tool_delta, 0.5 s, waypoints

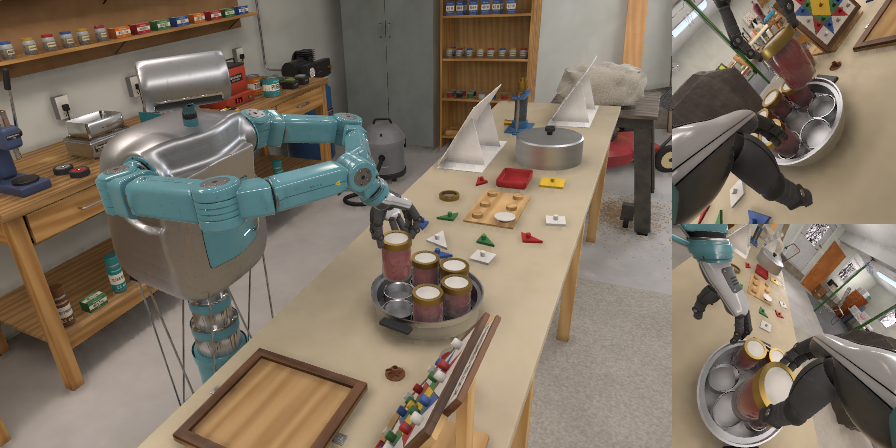R 91 583 1102, 1 100 1, 87 -1 50, 65, tips 15 6 124, 24 86 125, 6 87 126. L 82 686 1280, 0 100 -1, -67 0 74, 78, tips 15 0 125, 24 -93 126, 6 -93 125. Base. Camera 818, -4 44 90, 100 8 0

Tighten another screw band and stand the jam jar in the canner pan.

R502501536500500501486t502536494i499481498m501483496 L500500500500500500501t500500500m500500501 B500500500
